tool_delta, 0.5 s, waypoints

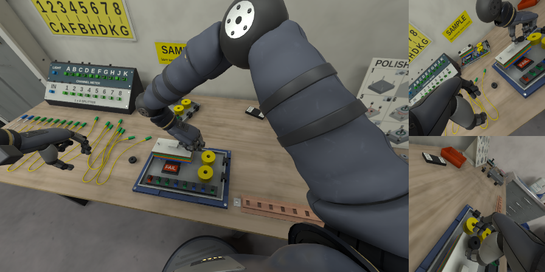R -53 441 344, 0 100 0, 99 0 -14, 40, tips 19 17 125, 23 72 125, 6 72 125, -10 40 66, -21 39 59. L -374 358 234, 0 100 0, -26 0 -97, 39, tips 15 -19 125, 23 -74 125, 7 -74 126, -10 -40 66, -21 -39 59. Base. Head -15 48. Camera 1331, 0 74 67, 100 0 0

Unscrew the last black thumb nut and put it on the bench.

R499492499500500500497t495503500i500500500m500500500r500500500l500500500 L501500500500500500499t500500500i500501500m500500500r500500500l501500500 B500500500
